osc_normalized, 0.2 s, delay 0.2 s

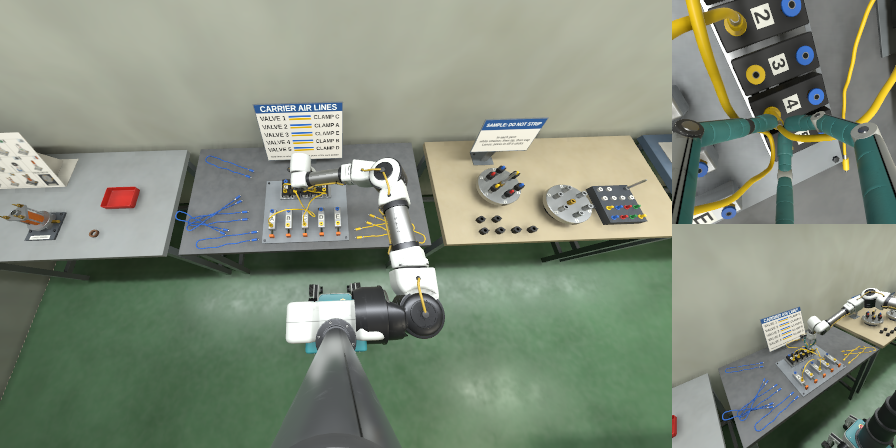R 649 88 110, 24 -9 -97, 63 -74 23, 7, tips 0 -14 199, 7 3 198, -6 5 198. Base. Head -2 69. Camera 35 -5 1141, 36 -1 -93, -4 -100 0

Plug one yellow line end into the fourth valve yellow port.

[0.000, 0.000, 0.000, 0.000, 0.000, 0.000, 0.67, 0.000, -0.033, 0.002, 0.030, 0.019, 0.007, -0.036, 0.012, 0.007, 0.000, 0.000, 0.000, 0.000, 0.000]
